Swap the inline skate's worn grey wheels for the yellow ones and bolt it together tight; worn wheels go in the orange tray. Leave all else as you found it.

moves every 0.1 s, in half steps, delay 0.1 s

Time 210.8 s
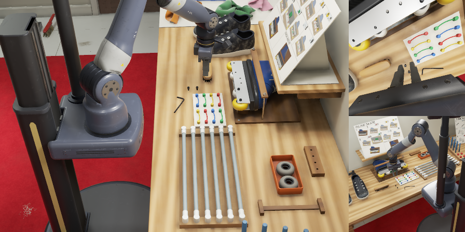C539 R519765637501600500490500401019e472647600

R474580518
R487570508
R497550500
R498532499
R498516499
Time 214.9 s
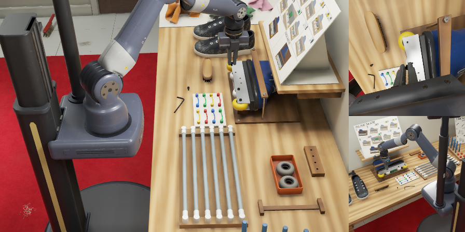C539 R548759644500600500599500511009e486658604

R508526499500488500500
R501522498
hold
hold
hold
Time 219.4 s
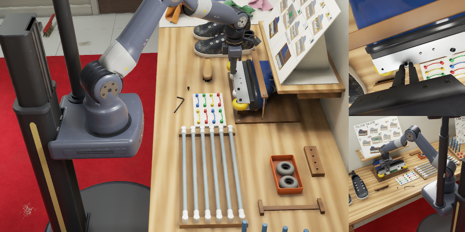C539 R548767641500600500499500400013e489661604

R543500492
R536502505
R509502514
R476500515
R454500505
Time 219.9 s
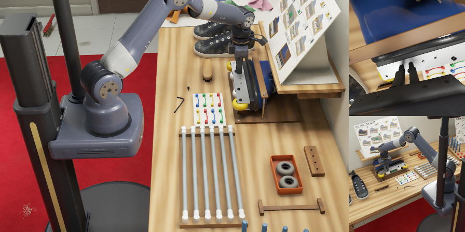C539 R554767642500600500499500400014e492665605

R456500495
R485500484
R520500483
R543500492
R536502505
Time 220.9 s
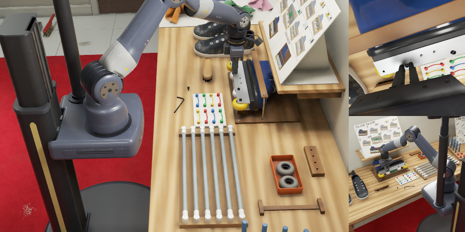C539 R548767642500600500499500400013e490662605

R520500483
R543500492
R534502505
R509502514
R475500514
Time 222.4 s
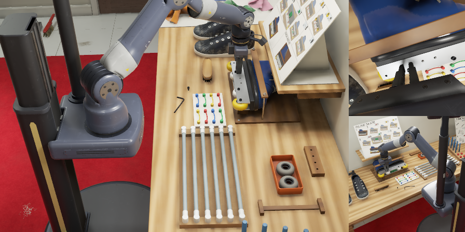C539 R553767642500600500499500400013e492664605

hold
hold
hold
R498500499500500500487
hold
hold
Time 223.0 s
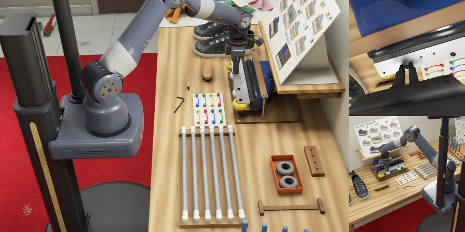C539 R551767641500600500499500400010e490663604

hold
R498500499500502500500
R498500499500516500500
R498500499500530500500
R498500499500500500500
hold
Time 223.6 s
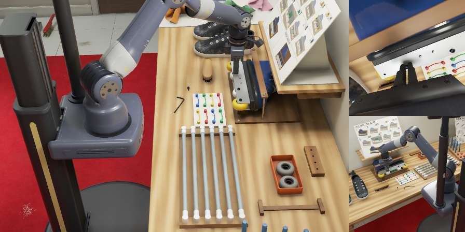C539 R551767641500600500487500401009e490663604

hold
hold
hold
R498500499500508500500
R498500499500546500500
R498500499500586500500
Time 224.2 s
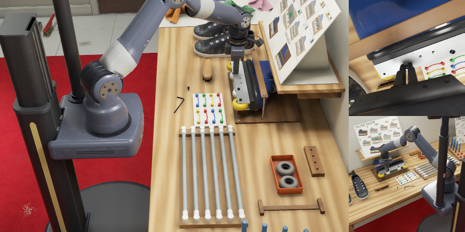C539 R551767641500600500491500400009e490663605

R498500499500606500500
R498500499498602499510
R498500499498564499500
R498500499500522500500
hold
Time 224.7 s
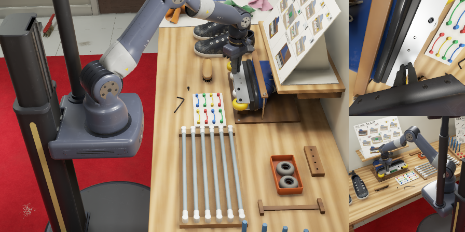C539 R551767641500600499423500436009e490663605

hold
hold
R498498499
R497484498
R490470497501498498500
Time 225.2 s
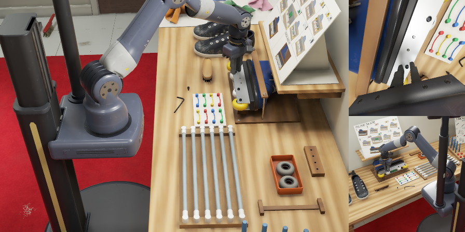C539 R551767641500600500422500437019e490663605

R464470498501482498500
R436476500500464500500
R414486498500452500500
R402496497500446500500
R400502498500444500500
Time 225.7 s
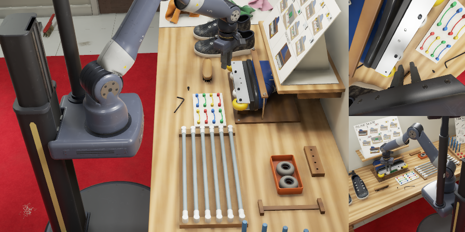C539 R538760641501600500439500421019e481654602

R400508498502442501500
R404522498500436503500
R411540499499436502500
R430562498500458500500
R448578496500484500500
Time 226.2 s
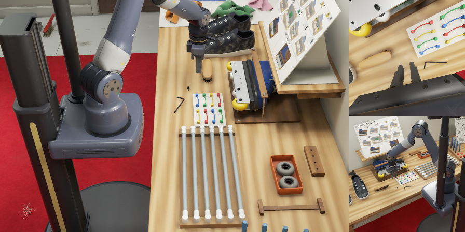C539 R512765642500600500492500400019e469646602

R470580497
R486570499
R494548498
R498530499
R501514498
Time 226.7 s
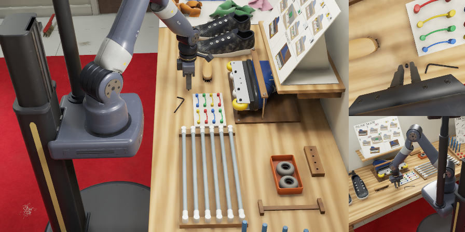C539 R504783641500600500499500400019e473653610

R500506497
hold
hold
hold
R499500502
hold
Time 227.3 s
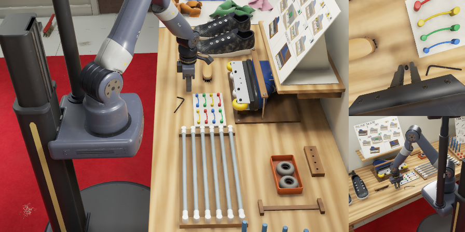C539 R504785641500600500499500400019e474654611

R497502500
hold
hold
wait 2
R498500499500500500482
hold
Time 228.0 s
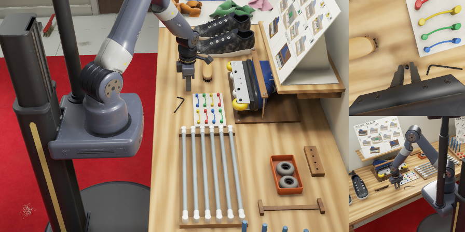C539 R504785642500600500499500400019e474654612

hold
hold
R500494497
R500478497
R503454500
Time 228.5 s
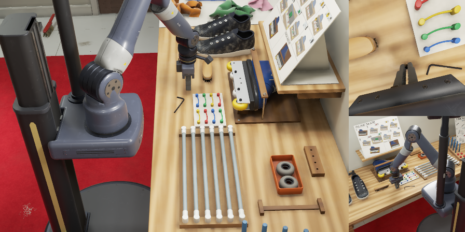C539 R504784642500600500499500400009e473654611

R509430504
R521418508502494501500
R535422513502484501500
R548436519500458500500
R559454524500422500500
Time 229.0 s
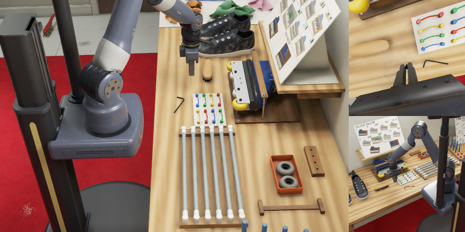C539 R509766644500600501505501400009e468646603

R571470528500398500500
R581484532500392500500
R588494536501390498500
R594498538501390498500
R593500536501394498500
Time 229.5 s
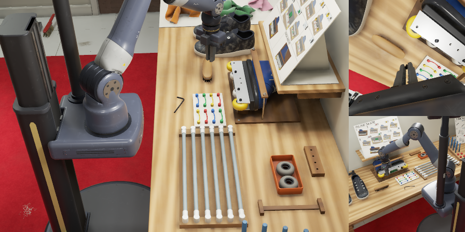C539 R529758652500600500581500442009e476653607

R584504535503404500500
R567510527503422500500
R542518517501448498500
R521524508500474497500
R509526502
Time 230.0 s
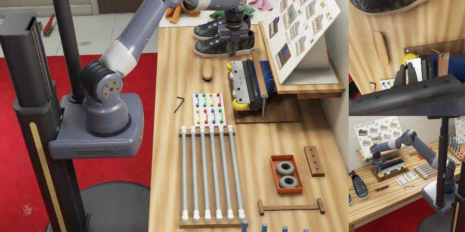C539 R549760661500600500599500516009e488667613

R501520498500498500500
hold
R498502499
hold
hold
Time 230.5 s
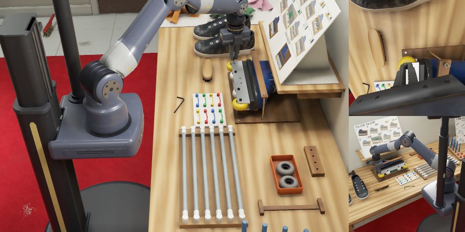C539 R551764661500600500598500521009e490670614

hold
R499502492
R499502484
R501502486
R500502490
R499506494
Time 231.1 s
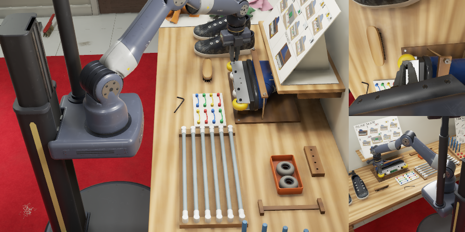C539 R551764659500600500598500521009e490669613

R500506497
R498506499
R498506499
hold
hold
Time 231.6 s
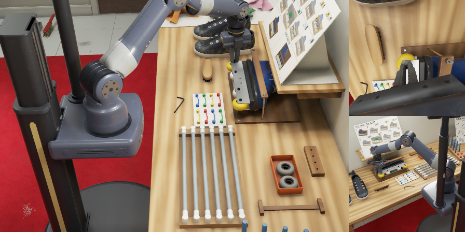C539 R551766658500600500598500521009e491670613

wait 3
R497504500
R497506500501508498500
R498506499501550498500
R500504500500594500500
R500504500500612500500
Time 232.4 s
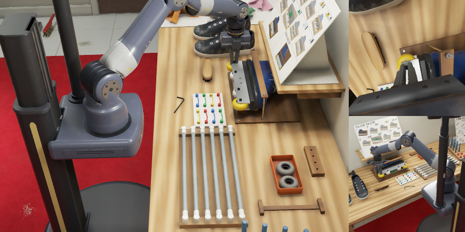C539 R551767658500600500600500495009e491670613

R500504500500618500500
R498504499500618500500
R498504499501618498500
R498504499500620500500
R498504499500610500510
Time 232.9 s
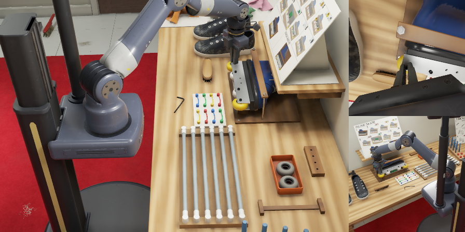C539 R551767658500600500540500408009e491670613

R497502500500570500504
R494500501
R486498505500504500500
R477498508
R480500497
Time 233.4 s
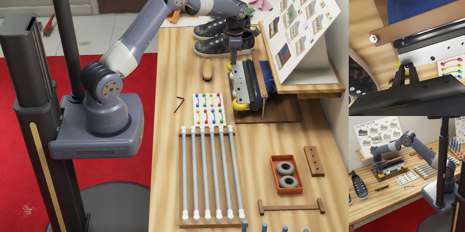C539 R550767659500600499499499400014e490669613

R494500485
R522500484
R543500492
R536502505
R511502516
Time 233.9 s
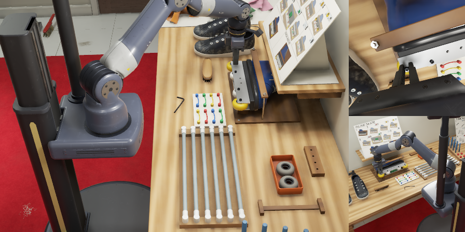C539 R553767658500600500499500400013e492670613

R475500514
R454500505
R455500497
R484500485
R519500484
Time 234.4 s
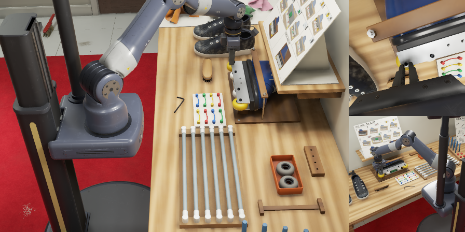C539 R548767658500600500499500400013e489668613

R540500493
R536500505
R511500516
R475502514
R454502505
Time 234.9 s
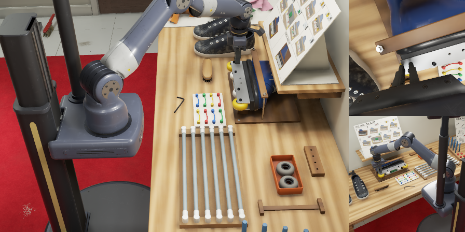C539 R554767659500600499499499400014e493672614

R458500496
R486498485
R519500484
R540502493
R534502505
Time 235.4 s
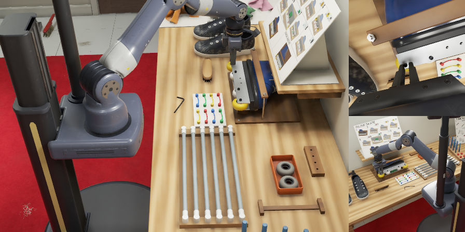C539 R551766658500600500499500400013e490668613

R511502516
R476500515
R454500505
R455500497
R485500486
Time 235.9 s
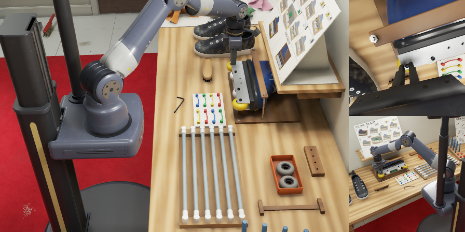C539 R549767659500600499499499400013e490670614

R522500484
R542500491
R534500505
R511500516
R476502515
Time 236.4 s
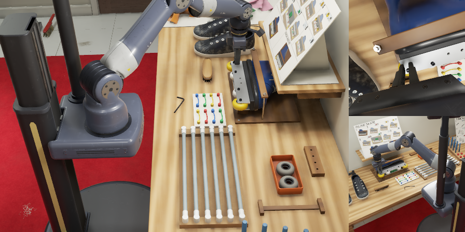C539 R554767659500600500499500400013e492672613

R454500505
R455500497
R484500485
R519500484
R542500494
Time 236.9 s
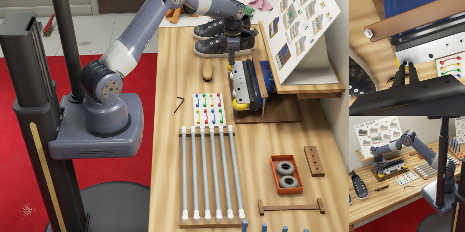C539 R548767658500600500499500400014e489668613

R536502505
R512502514
R487500508
R475498497
R475500497
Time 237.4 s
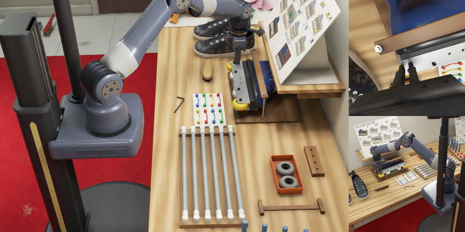C539 R553767658500600500499500400013e492672614

hold
R497500498
hold
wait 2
R498500499500500500488
hold
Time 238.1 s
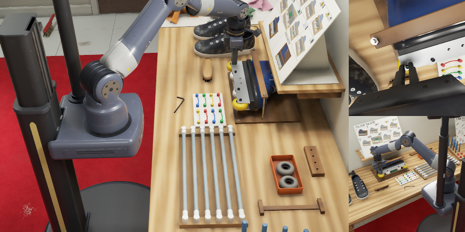C539 R551767658500600500499500400012e491670613

hold
hold
R499500502501524498500
R499500502501568498500
R498500499500498500500
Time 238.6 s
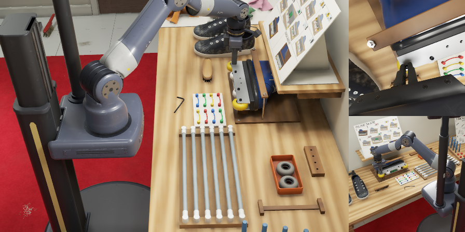C539 R551767658500600499485499401009e491670613

hold
hold
hold
hold
R498500499500546500500
R498500499500592500500
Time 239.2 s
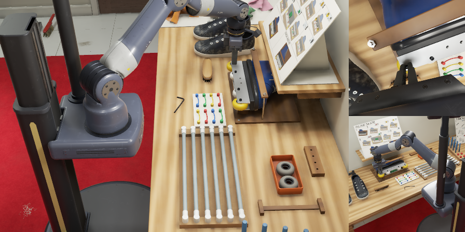C539 R551767658500600499488499401009e491670613

R498500499501608498500
R498500499500602497510
R498500499498566499500
hold
hold
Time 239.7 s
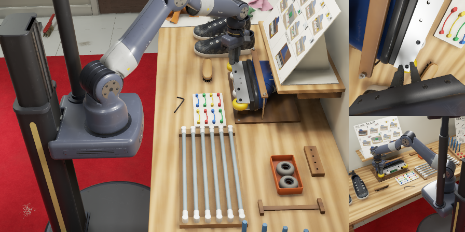C539 R551767658500600499422499438019e491670613

R498498499
R497484498
R490470493500504500504
R465474474501520498500
R438488456501536498500
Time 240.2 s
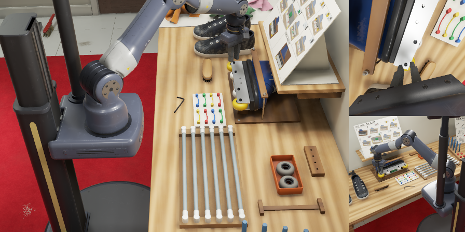C539 R549763657500600499419500441023e490668613

R422494444500544500500
R417498441500548500500
R415500440500550500500
R414500438500550500500
R415500440499548502500
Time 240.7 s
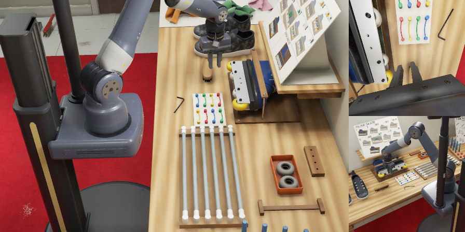C539 R528761642501600500402501481023e477651603

R415502440499550502500
R417504441500550500500
R417506441500550500500
R422524444500548500500
R431548452500544500500
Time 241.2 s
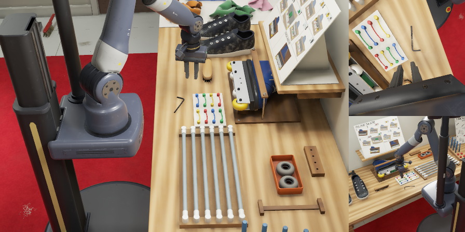C539 R505763626501600500404501528023e463641593

R453564465499528502500
R476566482
R490554493
R496538495
R500518497
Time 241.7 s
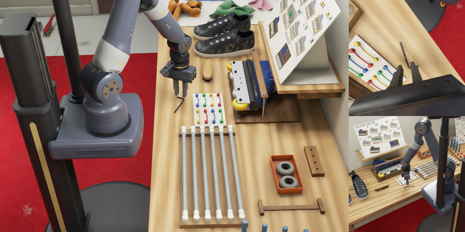C539 R496778620500600500410500543023e467643597

hold
hold
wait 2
R502516501
R502532504
R502536504
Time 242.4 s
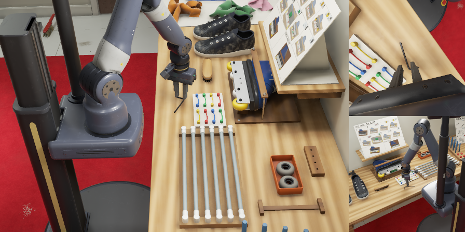C539 R496780620500600500410500543023e469645599

R500528500
R498516499
hold
hold
hold
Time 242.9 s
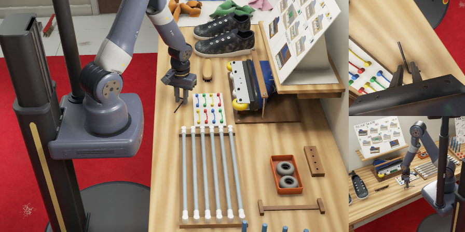C539 R497786621500600500410500543023e473649602

R501502498
R501504498
hold
R498504499
R498504499
R500504497
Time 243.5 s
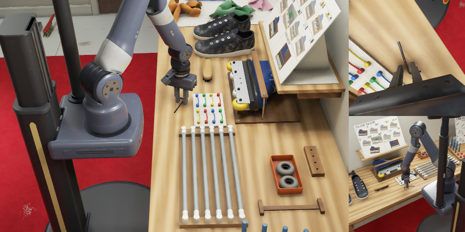C539 R497787621500600500410500543023e474649603

R501504498
R500506500
R498506499
R498502499
hold
hold
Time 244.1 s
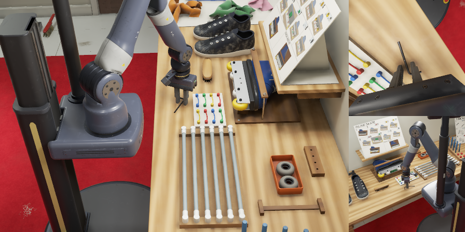C539 R497787621500600500410500543023e474650603

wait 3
R500502497500500500497
hold
R498502499502498501497
R498502499502498501497
hold
R500502497500500500497
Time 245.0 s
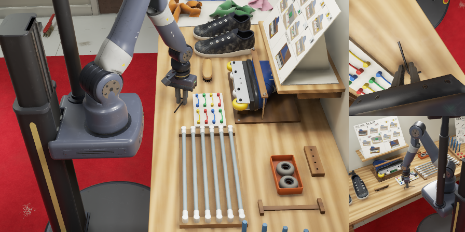C539 R497787621500600500409500542017e474650603

hold
R498502499500500500497
hold
R498502499500500500497
hold
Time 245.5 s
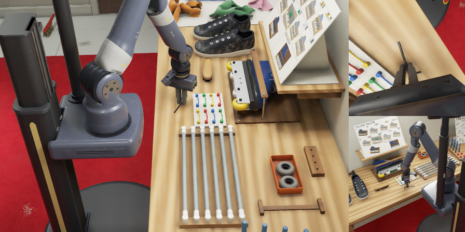C539 R497787621500600500409500542011e474650603

R501502498500500500497
hold
hold
R498502499501500498507
hold
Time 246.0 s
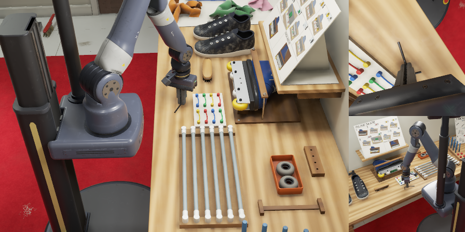C539 R497787621500600500409500542005e475650603

hold
hold
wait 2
R498486499
R501468498
R505446496
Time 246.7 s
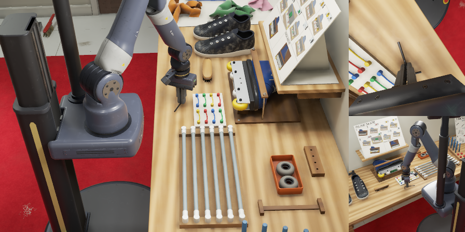C539 R497785621500600500409500542005e473649602

R512432494
R520434490
R528444486499494502500
R532458487500458500500
R532472487500420500500
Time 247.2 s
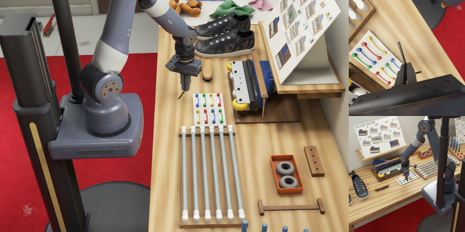C539 R502768618500600500407500537005e464641592

R534480485500400500500
R536484485500396500500
R540488483500396500500
R544492481500396500500
R547496480502398501500
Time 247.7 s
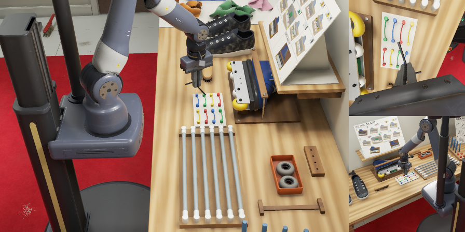C539 R512763614500600500415500447005e465640588

R552500481503396500500
R553502479501398498500
R551500478501396498500
R551500478501396498500
R554502478500396500500
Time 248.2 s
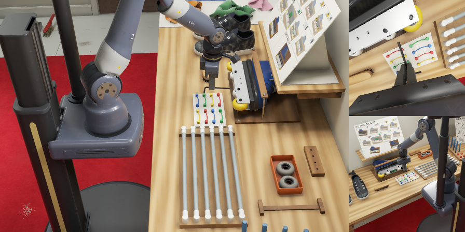C539 R526762609500600501497501400005e472643586

R554502478498396499500
R551500478501398498500
R551500478501396498500
R551500478501396498500
R550502480501402498500
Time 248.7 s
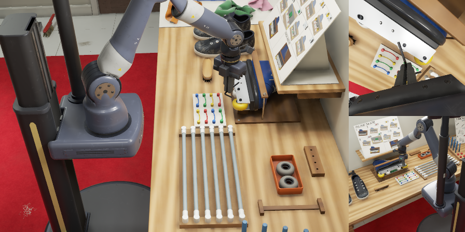C539 R541762603500600500581500442005e481647584

R546500482500410500500
R532500487500436500500
R516502492501462498500
R505502496501484498500
hold
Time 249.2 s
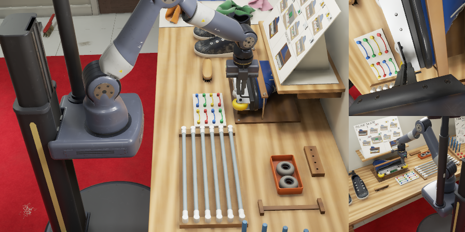C539 R550762600500600500600500499005e487651583

hold
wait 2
R498510496496498499500
R498520496493498500500
R498520499
R498514499
